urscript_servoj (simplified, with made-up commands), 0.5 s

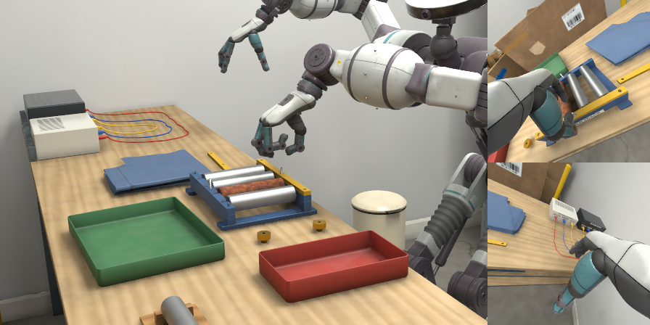R joints 98 135 -48 129 91 -69 51, 361 -650 236, 0 0 -100, 71 -70 0, 119, tips 21 -14 152, 30 130 154, 6 130 155. L joints 132 28 -86 112 64 -79 68, 717 -83 108, 0 0 -100, -95 31 0, 16, tips 24 -32 133, 25 -84 135, 9 -55 93. Torso joints 292. Base. Camera 1785 1115 575, -60 -75 -29, -77 63 -4
right: servoj([1.7042, 2.3601, -0.8291, 2.2445, 1.5918, -1.2055, 0.8859])
right: rq_move(0)
right: set_thumb([0.021, -0.014, 0.152])
right: set_index([0.030, 0.130, 0.154])
right: set_middle([0.006, 0.130, 0.155])
left: servoj([2.3045, 0.4927, -1.5016, 1.9512, 1.1123, -1.3866, 1.1810])
left: rq_move(220)
left: set_thumb([0.024, -0.032, 0.133])
left: set_index([0.025, -0.084, 0.135])
left: set_middle([0.009, -0.055, 0.093])
set_torso([0.292])
set_base([0.000, 0.000, 0.0000])

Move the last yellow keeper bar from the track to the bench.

right: servoj([1.7032, 2.3597, -0.8286, 2.2443, 1.5911, -1.2059, 0.8861])
left: servoj([2.2861, 0.4941, -1.5107, 1.9571, 1.0896, -1.3812, 1.1884])
left: rq_move(219)
set_base([0.000, 0.000, 0.0001])
